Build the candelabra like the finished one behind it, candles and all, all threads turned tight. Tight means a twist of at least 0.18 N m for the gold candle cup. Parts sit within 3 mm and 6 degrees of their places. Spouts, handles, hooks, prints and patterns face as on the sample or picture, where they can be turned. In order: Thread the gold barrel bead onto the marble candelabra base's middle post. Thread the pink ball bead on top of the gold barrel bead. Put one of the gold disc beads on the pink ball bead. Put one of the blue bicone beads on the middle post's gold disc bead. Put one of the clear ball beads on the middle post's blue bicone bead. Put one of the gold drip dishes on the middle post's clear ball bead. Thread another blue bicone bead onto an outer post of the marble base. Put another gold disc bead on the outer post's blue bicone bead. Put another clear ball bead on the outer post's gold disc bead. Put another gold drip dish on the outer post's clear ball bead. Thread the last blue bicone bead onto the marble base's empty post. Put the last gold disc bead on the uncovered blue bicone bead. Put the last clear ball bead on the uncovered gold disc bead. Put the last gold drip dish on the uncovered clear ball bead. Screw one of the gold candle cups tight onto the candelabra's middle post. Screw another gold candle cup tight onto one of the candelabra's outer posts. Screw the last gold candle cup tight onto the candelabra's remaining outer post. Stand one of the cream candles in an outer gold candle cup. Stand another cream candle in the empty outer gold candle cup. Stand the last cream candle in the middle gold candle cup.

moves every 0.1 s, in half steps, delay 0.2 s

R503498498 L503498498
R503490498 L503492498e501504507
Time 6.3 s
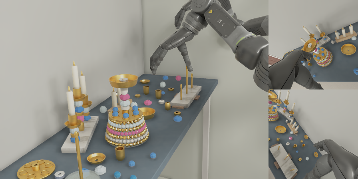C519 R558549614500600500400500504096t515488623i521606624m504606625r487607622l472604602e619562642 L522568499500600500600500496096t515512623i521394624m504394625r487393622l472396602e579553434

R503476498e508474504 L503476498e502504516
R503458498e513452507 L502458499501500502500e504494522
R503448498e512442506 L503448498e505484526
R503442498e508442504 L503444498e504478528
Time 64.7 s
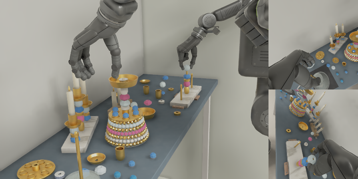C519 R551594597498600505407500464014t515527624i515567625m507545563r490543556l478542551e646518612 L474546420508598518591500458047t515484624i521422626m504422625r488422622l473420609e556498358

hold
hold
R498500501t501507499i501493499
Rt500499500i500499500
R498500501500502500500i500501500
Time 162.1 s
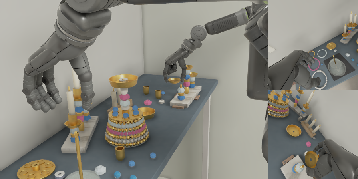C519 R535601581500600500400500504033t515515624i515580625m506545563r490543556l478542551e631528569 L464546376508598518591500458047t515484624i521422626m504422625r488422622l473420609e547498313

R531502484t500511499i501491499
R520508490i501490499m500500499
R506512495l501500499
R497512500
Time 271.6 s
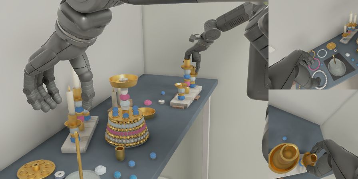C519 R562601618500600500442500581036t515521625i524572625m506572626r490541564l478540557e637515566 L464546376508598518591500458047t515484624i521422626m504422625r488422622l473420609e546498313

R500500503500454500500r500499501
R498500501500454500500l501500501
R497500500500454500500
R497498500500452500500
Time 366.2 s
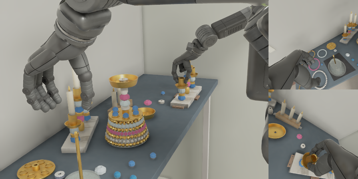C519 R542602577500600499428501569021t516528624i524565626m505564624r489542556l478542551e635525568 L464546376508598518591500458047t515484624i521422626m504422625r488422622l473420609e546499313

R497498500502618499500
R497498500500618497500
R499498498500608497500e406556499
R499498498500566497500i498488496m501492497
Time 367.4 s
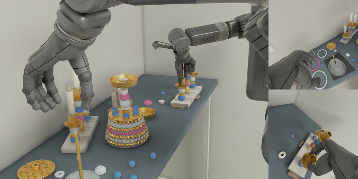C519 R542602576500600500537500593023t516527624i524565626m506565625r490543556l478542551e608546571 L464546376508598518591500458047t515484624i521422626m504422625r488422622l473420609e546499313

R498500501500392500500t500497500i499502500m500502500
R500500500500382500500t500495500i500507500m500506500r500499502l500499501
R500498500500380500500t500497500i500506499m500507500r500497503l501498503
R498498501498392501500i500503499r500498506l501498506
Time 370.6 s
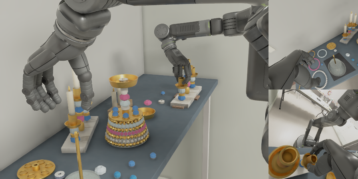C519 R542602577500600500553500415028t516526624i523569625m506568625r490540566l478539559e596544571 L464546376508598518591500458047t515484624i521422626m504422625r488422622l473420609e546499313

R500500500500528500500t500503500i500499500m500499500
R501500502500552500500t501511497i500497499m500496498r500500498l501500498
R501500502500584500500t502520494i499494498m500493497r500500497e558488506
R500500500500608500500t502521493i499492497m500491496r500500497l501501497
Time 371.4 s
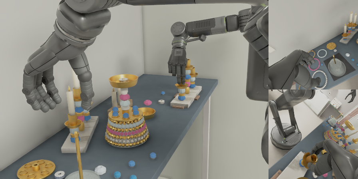C519 R542602577501600500466501406021t515529624i524565625m506565625r490540562l479540556e612540572 L464546376508598518591500458047t515484624i521422626m504422625r488422622l473420609e546499313

R499500498500604503500
R498500501500588503500r500501497l500501498
R498500501500580500500
R498500501500570500500
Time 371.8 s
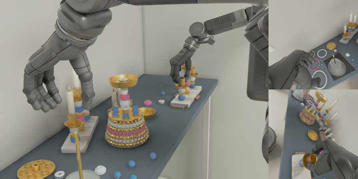C519 R542602577500600500409500458021t515529624i523565625m506565625r490540559l479540554e630530569 L464546376508598518591500458047t515484624i521422626m504422625r488422622l473420609e546499313

R498500501500564500500r500501499l500501498
R498500501500558500500
R498500501500558500500
R498500501500560500500r500501499
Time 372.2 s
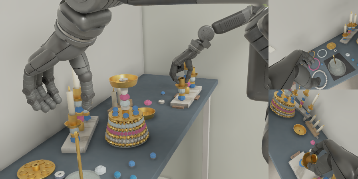C519 R542602576501600500400501505021t515529624i523565625m506565625r490541557l478541551e636524567 L464546376508598518591500458047t515484624i521422626m504422625r488422622l473420609e546499313

R498500501500564500500
R498500501500568500500
R497500502500574500500
R497500502500590500500
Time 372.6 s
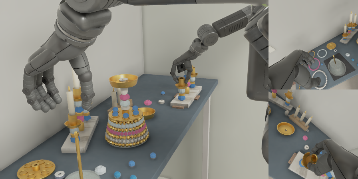C519 R542602576500600500412500547021t515529624i523565625m506565625r490542556l478542551e637523567 L464546376508598518591500458047t515484624i521422626m504422625r488422622l473420609e546499313

R498500504500608500500e438556518
R498500504500620500500
R498498504502624499500
R500500503500622497500
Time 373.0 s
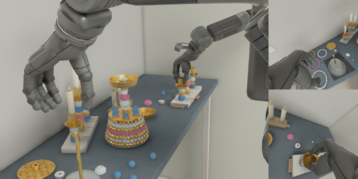C519 R542602576499600499461500592021t515529624i523565625m506565625r490542556l478542551e629531570 L464546376508598518591500458047t515484624i521422626m504422625r488422622l473420609e546499313

R501500502500614497500
R501498502500574497500
Rt507520494r499501500
R503498500499506498500
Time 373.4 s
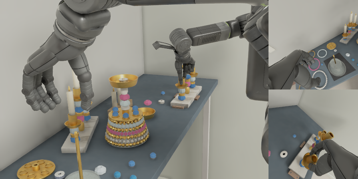C519 R542602577499600500540500592021t511529624i524564625m506566625r490542556l478542551e610545571 L463546376508598518591500458047t515484624i521422626m504422625r488422622l473420609e546499313

R503498500500500500500t510520494i499492498m499488496
hold
hold
hold
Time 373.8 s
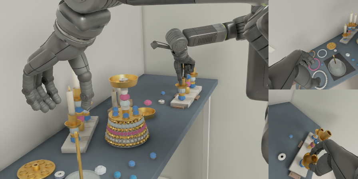C519 R542602577500600500545500590021t511529624i524564625m506566625r490543556l478542551e606548570 L464546376508598518591500458047t515484624i521422626m504422625r488422622l473420609e546499313

Rt510520493i498492497
Rt510520494m500489495
R500498500500500500500t505510498i499496499m500495498
R499498498500498500500t499500500i500500501m499500500
R500498500500496500500t499499500i500501500m499501500
R500500500500494500500t500499500i500501500m500501500
R503500500500482500500t501498500i500502500m500502500
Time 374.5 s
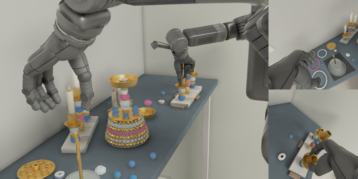C519 R542602577500600501543499590023t511528624i524565625m506567625r489543556l478542551e607547570 L464546376508598518591500458047t515484624i521422626m504422625r488422622l473420609e546499313

R503500500500460500500t501497500i500504500m500503500
R502500503498442501500t502495500i500507500m500505500r500500503l500499501
R501498502497434500500t503496500i500505500m500503500r500498506l501498505
R501498502500434500500r500499504l500499504
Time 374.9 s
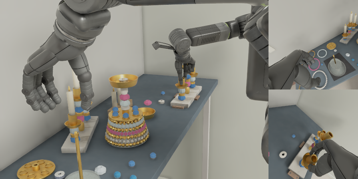C519 R542602577500600501530499595028t511525624i524567626m506569626r489543556l478542551e610545571 L464546376508598518591500458047t515484624i521422626m504422625r488422622l473420609e546499313

R501500502500434500500t502499500i499500500r500498505l501499506
R501500502500448500500
Rr500498503l501499504
R498498501498494501500r500500502l500500502
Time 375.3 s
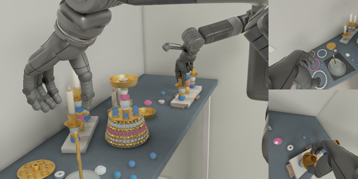C519 R542602577500600500482500598036t514522624i524572626m506572626r490541562l478540556e622538571 L464546376508598518591500458047t515484624i521422626m504422625r488422622l473420609e546499313

Rr500500502
R498500501
Ri500499500m500499500
R498500501500502500500t501506500i500495500m500494500
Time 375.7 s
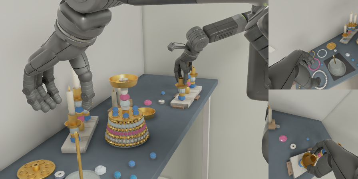C519 R543602577500600500471500596036t514521624i523572625m506572626r490540565l478539559e625535570 L464546376508598518591500458047t515484624i521422626m504422625r488422622l473420609e546499313

R497498502500504500500t501510500i500495500
R496498501500506500500t500509500i500495500m500494500
R496498501500506500500t500499500i500495500m500494500
R497498502500506500500t500501500i500499500m500499500
R497498502500506500500t502513496i499494498m500495497r500500499l501500499
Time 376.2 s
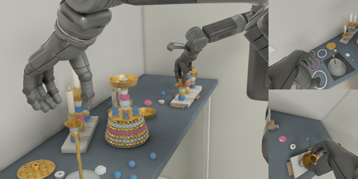C519 R542602577500600500474500597025t515527625i523567626m506566626r490540566l478539560e624536570 L464546376508598518591500458047t515484624i521422626m504422625r488422622l473420609e546499313

R497500500500506500500t503526492i499490497m500491495r500500497l501500497
Rt504532488i498487495m500487494
R498498501500510500500t504529489r500500497l501500497
R498498501500518500500t504529489i498486496m499487495r500500497l501500497
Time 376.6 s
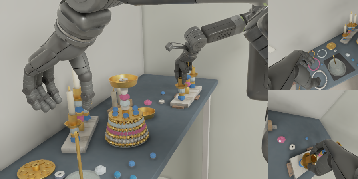C519 R542602577500600500478500598022t514528624i523565625m506564625r490540565l479539558e623537571 L464546376508598518591500458047t515484624i521422626m504422625r488422622l473420609e546499313

R497498502500524500500t505529489i498485496
R500498503502524499500r500500497l500500498
R500498503499524498500
R500498503499526498500t508529489i498486495m500486494r500501497l500501498
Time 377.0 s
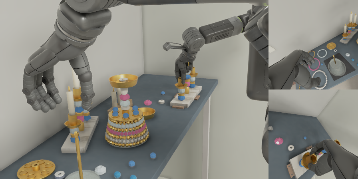C519 R542602577499600500489500599021t512529624i524565625m506564625r490540561l479539555e621539571 L464546376508598518591500458047t515484624i521422626m504422625r488422622l473420609e546499313

R500498500500522500500
R500498500500514500500
R500498500500510500500t512529489i497488496r500501499l500501499
R500498500500510500500
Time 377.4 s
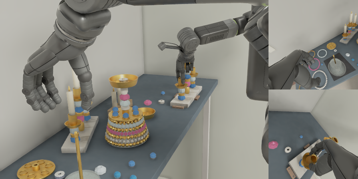C519 R542602577500600500505500600020t510529624i525564625m507565625r490541558l479540553e617542571 L464546376508598518591500458047t515484624i521422626m504422625r488422622l473420609e546499313

R500498500500510500500
R500498500499508498500t513528489r500501499l500501499
R500500500500500500500
hold
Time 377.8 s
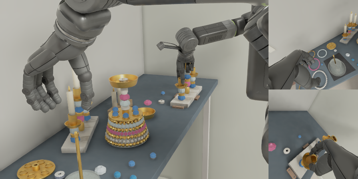C519 R542602577499600500512500599020t510529624i524564625m507565625r490541557l478541552e615543571 L464546376508598518591500458047t515484624i521422626m504422625r488422622l473420609e546499313

hold
Rt513528489i497487495r499501499
hold
Rt513527490m499487494
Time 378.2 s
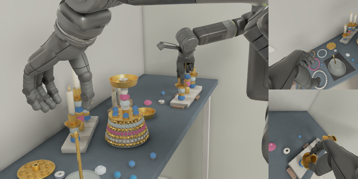C519 R542602577499600500511500599021t513529624i524565625m507565625r490543556l478542551e615543571 L464546376508598518591500458047t515484624i521422626m504422625r488422622l473420609e546499313

Rt506513497i499494499m499494498
R498498501500500500500t499500500i500500501m500499500r501500500
Rt499499500i500501500m500501500
Rt500499500i500502500m500501500
R500500500500500500500t501499499i500502499m500502499
R500500500500498500500t501497500i500503500m500503500
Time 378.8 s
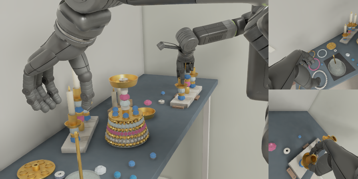C519 R542602577499600500511500599024t511527624i525566626m507566626r490543556l478542551e615543571 L464546376508598518591500458047t515484624i521422626m504422625r488422622l473420609e546499313

R500488500t503491500i499508500m500508500r499499502l500499501
R501470502500502500500t503490500i499509500m500509500r500498506l501498505
R496458501t502493500r500499504l500498504
R488458501500498500500t501497500r500499503l501498506
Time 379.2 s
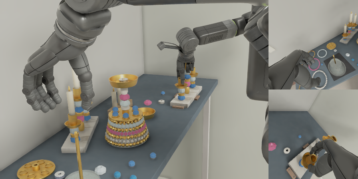C519 R542601577499600500510500600032t512523624i525570625m507571625r490542556l478542551e616543571 L464546376508598518591500458047t515484624i521422626m504422625r488422622l473420609e546499313

R482468499499492498500r500498503
R476476498500490500500r500498503l501500504
R480486498500492500500r500500502l500500502
Rr500500502
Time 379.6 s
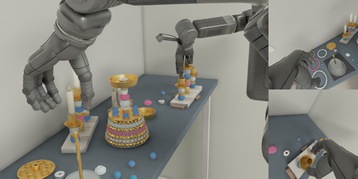C519 R540593577499600500508500600046t514516624i524577625m507577625r490540562l479539558e615541571 L464546376508598518591500458047t515484624i521422626m504422625r488422622l473420609e546499313

R498498501500498500500
Rr500500502
hold
Rt501499501i500502501m499498500
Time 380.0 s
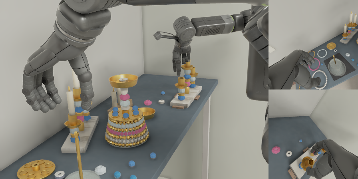C519 R538591577499600500505500600046t514516624i524577625m507577625r490539565l479539559e613541571 L464546376508598518591500458047t515484624i521422626m504422625r488422622l473420609e546499313

Rt501493502i498510502m499488495r500501500
Rt500483501i495519501m498472476
R498500501t500476499i493523498m499472462
Rt500479497i494518496m503482460
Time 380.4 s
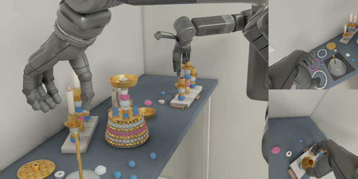C519 R538591577499600500504500600050t515512626i523584627m505569622r490540566l479539560e614541571 L464546376508598518591500458047t515484624i521422626m504422625r488422622l473420609e546499313

Ri496509497m502494478
Rm500497491
Rm500499495
hold
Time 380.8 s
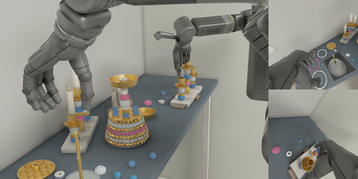C519 R538591577499600500504500600071t515488623i516605624m506544579r490540566l479539560e613541571 L464546376508598518591500458047t515484624i521422626m504422625r488422622l473420609e546499313

hold
hold
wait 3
R486492498498492501500t500510502i500489502
R474484495498482501500t500515502i500483502
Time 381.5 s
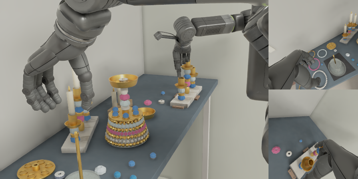C519 R538591577499600500504500600072t515487623i515605624m506543575r490540566l479539560e613541571 L464546376508598518591500458047t515484624i521422626m504422625r488422622l473420609e546499313

R461480492500472503500t500515501i500484501
R453480491501468504500t500510500i500488500
R447480490499464506500t500509500i500489500
R444482490498464504500t500512500i500495500
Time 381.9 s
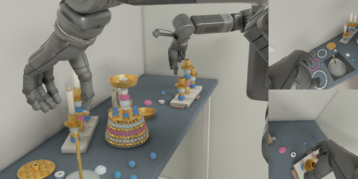C519 R532588575498600500490500599047t515503625i515588625m506543575r490540566l479539560e612541572 L464546376508598518591500458047t515484624i521422626m504422625r488422622l473420609e546499313

R442484487498464504500i500495500
R435486485498464504500t500500499i500496500
R427488481498462504500t501508499i501485498m500500498r500500498l500501498
R421490480498464507500t500502500i500498500m500501500r499500500l501500500e455508497
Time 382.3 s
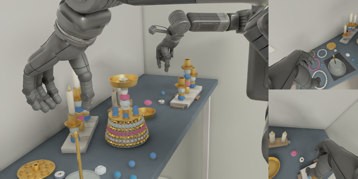C519 R520585572495600498464501593031t515515625i515579626m506543575r490540566l479539560e608542572 L464546376508598518591500458047t515484624i521422626m504422625r488422622l473420609e546499313

R417492478498464507500t500509499i500494499m500500499e451510495
R419496477496464505500t499499500i499506501m500500501l500500501e451506495
R426500479498464504500t500498500r500500501e454510493
R433502481498464504500e461510492
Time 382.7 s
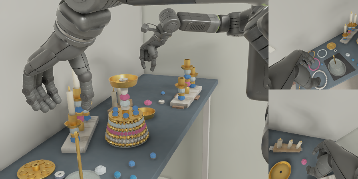C519 R504583568493600494441500581023t515520624i516571625m506543574r490540566l479539559e599544571 L464546376508598518591500458047t515484624i521422626m504422625r488422622l473420609e546499313

R442504484496464505500
R449504486496464505500
R453506488495464504500
R456508489497464502500
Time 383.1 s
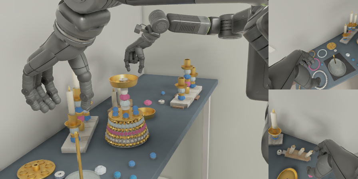C519 R490584564493599490422500562028t515517624i515577626m506543574r490540566l478539560e590546570 L463546376508598518591500458047t515484624i521422626m504422625r488422622l473420609e546499313

R457512487497462502500
R459514486497462502500
R460516488495464504500
R459518486495464504500
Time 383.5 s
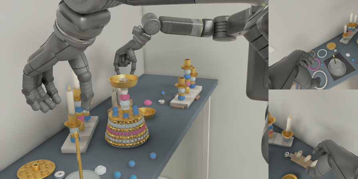C519 R481586561495599486408501539028t515517624i515577626m506543574r490540566l478539560e584547568 L464546376508598518591500458047t515484624i521422626m504422625r488422622l473420609e546499313

R461526485496466501500
R465530484496468501500
R475534487496474501500
R483530491498482501500
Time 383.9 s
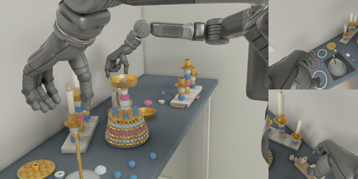C519 R472590557498598482401501515028t515517624i515577626m506543574r490540566l478539560e576550564 L463546376508598518591500458047t515484624i521422626m504422625r488422622l473420609e546499313

R491520495
hold
R503500500500500500500
hold
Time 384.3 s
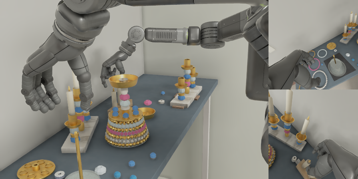C519 R469596555499598480400500504028t515517624i515577626m506543574r490540566l478539560e571552561 L463546376508598518591500458047t515484624i521422626m504422625r488422622l473420609e546499313

R501502502t500503500i500496500
R503522500t500509500i500491500
R504544499500498500500t500512500i500487500
R504548499t500511500i501487500
R501536502t500509500i501493499
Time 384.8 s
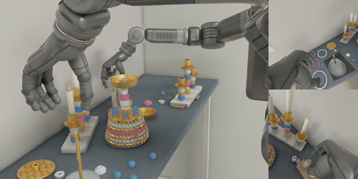C519 R469597555499598480400500504023t515520624i515573626m506543574r490540566l478539560e571553561 L463546376508598518591500458047t515484624i521422626m504422625r488422622l473420609e546499313

R502518503t500501500i500495499
R504508502500502500500t500507498i501490497m500500498r500500498l501500499e502498503
Rt501514495i503483494m500500497r500500497l501500497
R502506503500502500500t501519494i503481493m500500497
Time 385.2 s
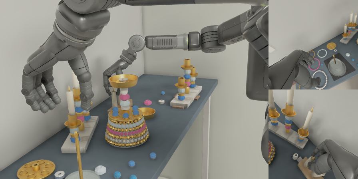C519 R469604555499598480400500503008t515530625i516562625m506543575r490540566l478539560e571556559 L463546376508598518591500458047t515484624i521422626m504422625r488422622l473420609e546499313

R502506503500502500500m500500497r500500497l501500497
Rm500500497r500500497
R504506502500502497500t502519494m500500497l500500498
Rm500500497r500500497l500500498
